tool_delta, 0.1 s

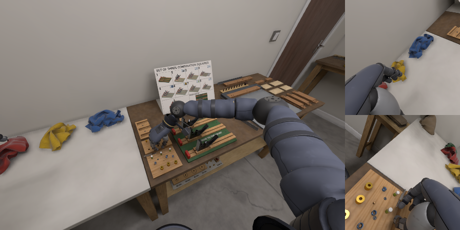R -63 531 342, 0 100 -1, -90 -1 -43, 6, tips 15 32 124, 16 62 126, 7 44 74, -9 40 66, -21 39 59. L -437 264 141, 0 100 0, 24 0 -97, 96, tips 15 12 123, 21 -106 124, 4 -106 125, -13 -107 122, -28 -104 102. Base. Camera 570, 0 68 74, 100 0 0

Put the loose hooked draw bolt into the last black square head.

R500498511500500500499t500501500i500500500m500500500r500500500l500500500 L500500500 B500500500
